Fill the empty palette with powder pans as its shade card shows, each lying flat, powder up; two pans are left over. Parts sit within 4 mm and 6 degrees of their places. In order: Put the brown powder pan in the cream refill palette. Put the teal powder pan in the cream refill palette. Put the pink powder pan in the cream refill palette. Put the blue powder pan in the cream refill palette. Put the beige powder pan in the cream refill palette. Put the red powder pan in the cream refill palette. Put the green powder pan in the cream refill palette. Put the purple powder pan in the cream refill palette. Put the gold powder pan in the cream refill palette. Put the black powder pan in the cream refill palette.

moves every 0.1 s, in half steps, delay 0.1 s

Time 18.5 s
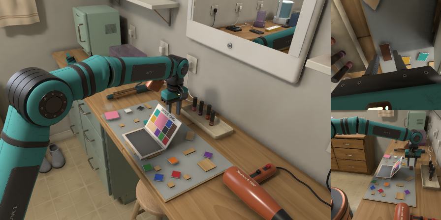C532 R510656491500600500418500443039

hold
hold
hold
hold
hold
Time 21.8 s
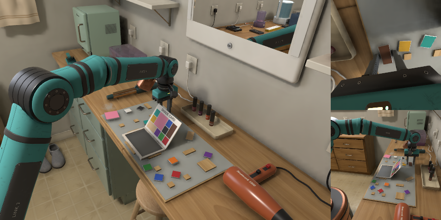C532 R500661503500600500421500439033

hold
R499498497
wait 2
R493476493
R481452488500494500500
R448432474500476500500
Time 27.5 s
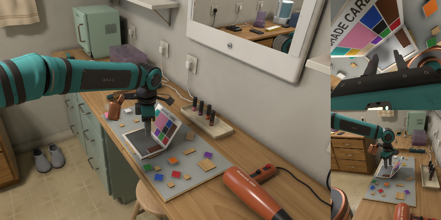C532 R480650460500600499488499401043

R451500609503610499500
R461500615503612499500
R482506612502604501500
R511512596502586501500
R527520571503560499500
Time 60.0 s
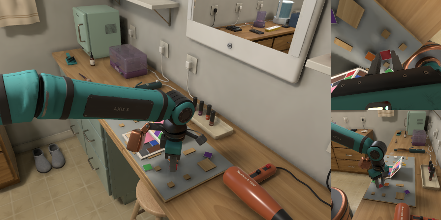C532 R505652412500600500495500400028

R403494581500422500500
R406504578500426500500
R421514566502440501500
R439522549501458503500
R463528529501476503500
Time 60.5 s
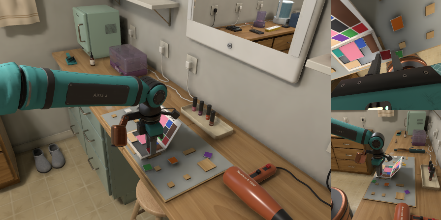C532 R484653431500600500551500414028

R479526515
R492518505
R494508501
R498502499
hold
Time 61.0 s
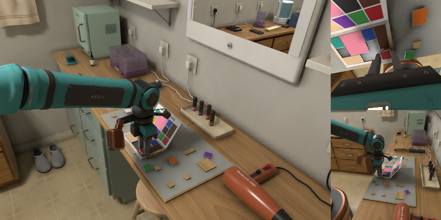C532 R481658433500600500554500416028

hold
hold
R499498497
R498502499
R498506499
R498510499
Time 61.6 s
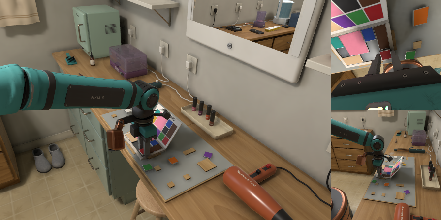C532 R481659433500600500554500416028

R499508497
R500504496
hold
hold
hold
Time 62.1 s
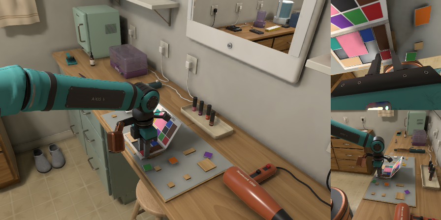C532 R481660433500600500554500416028

R499496497501500498510
R499496497501500498505
hold
hold
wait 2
R501484491500502500500
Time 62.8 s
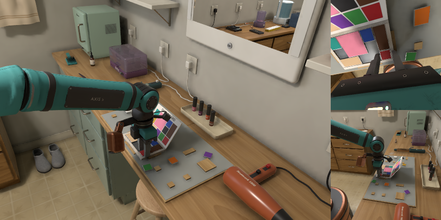C532 R481660433500600500554500416033

R503470480500504500506
R511462452500512500500
R517466428500520500500
R519480417500524500500
R516494425500522500500
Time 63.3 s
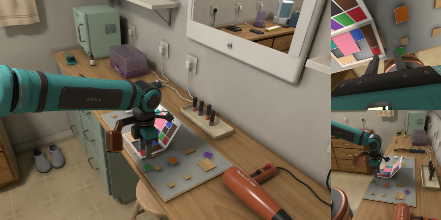C532 R484654422500600500545500411039

R510510450500516500500
R506518471
R500514488
R500508493
hold
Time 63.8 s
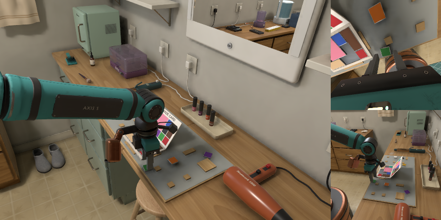C532 R486657415500600500538500408039

hold
hold
R500504500
R500512500
R500518500
R498518499
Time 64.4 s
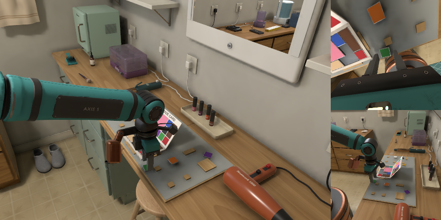C532 R486658415500600500538500408039

R498512499
R498508499
hold
hold
hold
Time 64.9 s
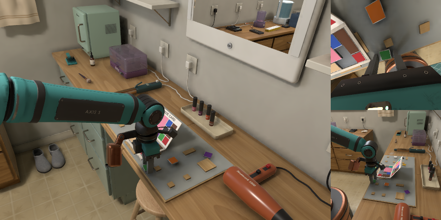C532 R486661415500600500538500408039

R498498499500500500485
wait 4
R499498497500500500496
hold
hold
R498498499
hold
hold
hold
R497480501500504500500
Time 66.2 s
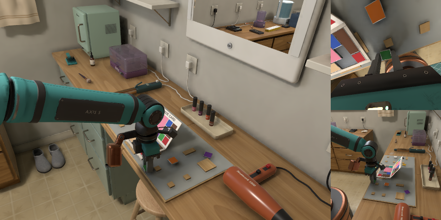C532 R486661415500600500538500408028

R497460505500514500500
R492446516500542500500
R487448532500572500500
R481464549500596500500
R477478563500608500500
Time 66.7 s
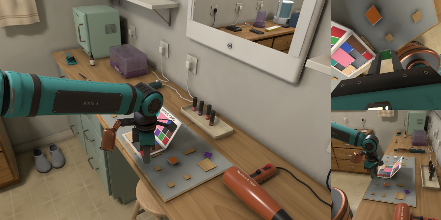C532 R483651422500600499490499400028

R474492569502612501500
R474500571503612499500
R477510563503602499500
R480518556503586499500
R486524538502558501500
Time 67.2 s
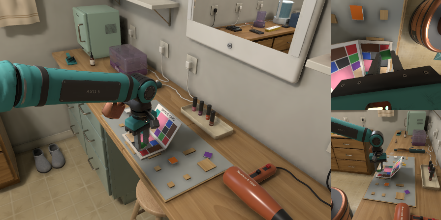C532 R478653437500600500421500438028

R490528524502532501500
R494522510
R496514502501504498500
hold
R498500499
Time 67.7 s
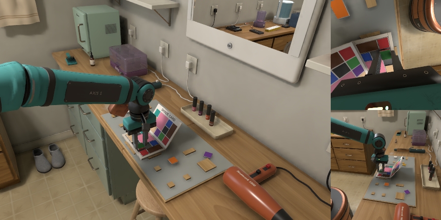C532 R477658439500600500416500446028

R498498499
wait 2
R499500497
R499502497
R499508497
R499510497
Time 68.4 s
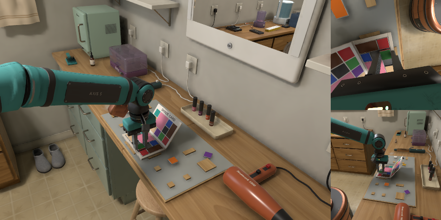C532 R477659439500600500416500446028

hold
R499502497
hold
hold
R499496497
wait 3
R499498497500500500510
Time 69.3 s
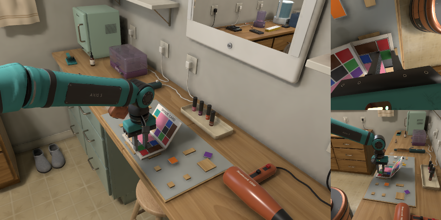C532 R477660439500600500416500446028

R499498497500500500505
hold
hold
hold
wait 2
R509480496500502500500
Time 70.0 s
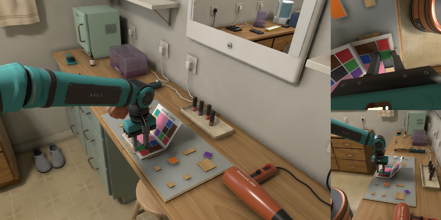C532 R477660439500600500416500446033

R528462494500506500506
R561450489500522500500
R593450483500538500500
R620452481500556500500
R636456479500566500500
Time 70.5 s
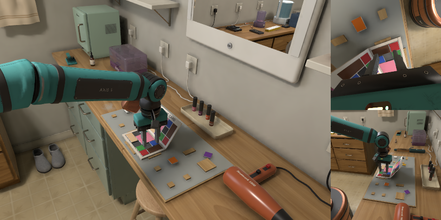C532 R496649436500600500405500470039

R644466481501572498500
R645480482501574498500
R645500487499574497500
R641518489498570499500
R624532495498556499500
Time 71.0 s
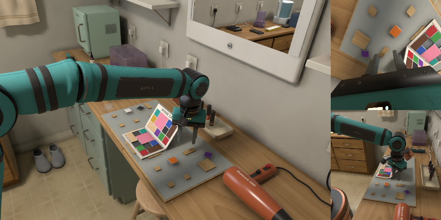C532 R526648433499600500403499523039

R599538496501540498500
R562538499501522498500
R534534498
R514522500499502497500
R506512499
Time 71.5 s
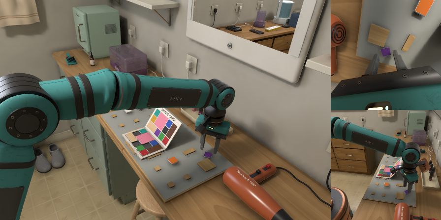C532 R542656433500600500409500541039

hold
R499500497
hold
hold
R497504501
R496512502500498500500
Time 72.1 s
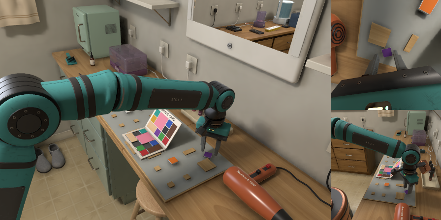C532 R542657432500600500409500541039

R496516502
R497516501
R498512499
R498508499
hold
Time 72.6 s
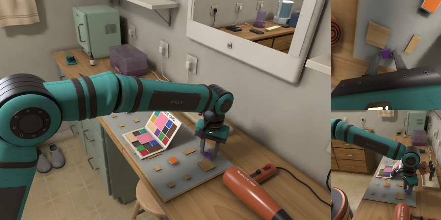C532 R541661433500600500408500540039

hold
R499498497500500500485
hold
hold
hold
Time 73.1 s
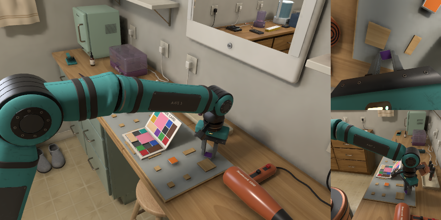C532 R541661433500600500408500540028

hold
R498498499500500500496
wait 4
R495478497500498500500
R487458494500496500500
R461434487501484498500
R430430480502472501500
R396436478502456501500
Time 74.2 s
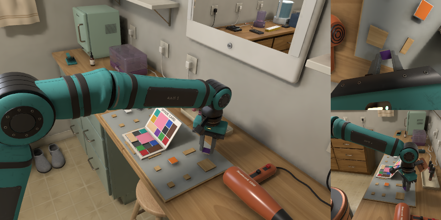C532 R533650431500600500404500528028

R376454484500446500500
R363478500500440500500
R359494518499438502500
R361508531499438502500
R363516542499440502500
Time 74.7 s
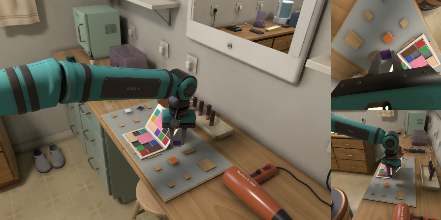C532 R505647433501600500401501485028

R367522547501440503500
R373526548501444503500
R391530543502456501500
R411532537502472501500
R440530524502486501500
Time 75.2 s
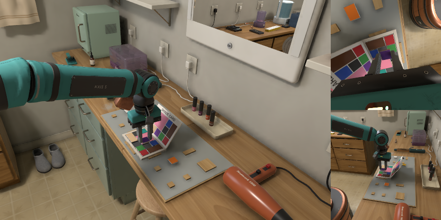C532 R476654444501600500415500447028

R465526514
R485518505
R492510502
hold
hold
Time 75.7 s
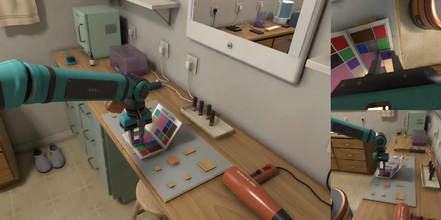C532 R473658446500600500416500446028

hold
R501500498
R501502498
R501506498
R498506499
hold
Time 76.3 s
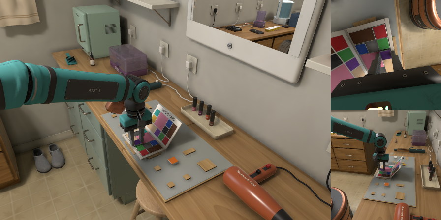C532 R473659446500600500416500446028

hold
R499498497
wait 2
R499496497500500500510
R499496497500500500505
hold
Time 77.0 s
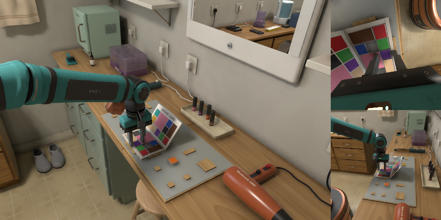C532 R473659446500600500416500446033

hold
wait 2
R497480512
R494462532500500500506
R488448573500502500500
R484448608500506500500
